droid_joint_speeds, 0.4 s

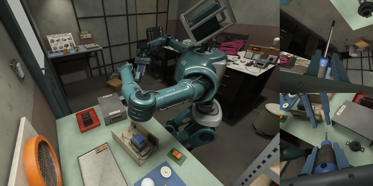R joints 104 39 -93 113 -65 52 159, 400 10 260, 0 66 -75, 100 0 0, 31. L joints 104 58 -97 117 -54 54 140, 399 90 251, 0 -70 -71, 100 0 0, 25. Torso joints 372. Base. Camera 112 789 662, 30 -77 -56, -94 -34 -3

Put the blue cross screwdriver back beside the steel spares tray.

[0.00, 0.00, 0.00, 0.00, 0.00, 0.00, 0.00, 1.00, -0.10, -0.15, -0.08, 0.02, -0.16, -0.20, 0.09, 0.82, 0.000, 0.000, 0.000, 0.000]
